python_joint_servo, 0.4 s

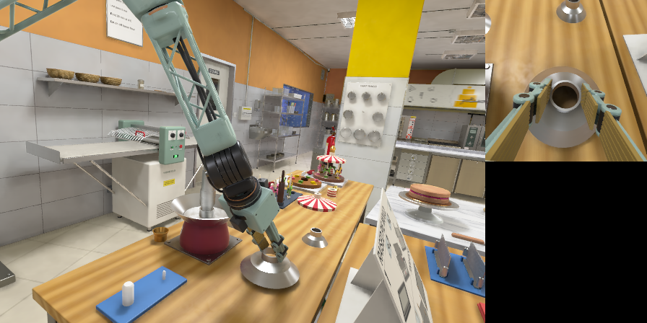R joints -17 53 99 92 24 51, 900 412 951, 29 52 -80, 87 -49 0, 53. Torso joints 239. Camera 954 -295 1344, -22 95 -20, 97 24 9
arm.servo_j([-0.299, 0.932, 1.730, 1.605, 0.421, 0.884])
arm.gripper.move(0.053)
torso.move(0.239)

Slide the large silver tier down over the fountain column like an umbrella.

arm.servo_j([-0.308, 0.811, 1.753, 1.371, 0.427, 1.128])
arm.gripper.move(0.042)
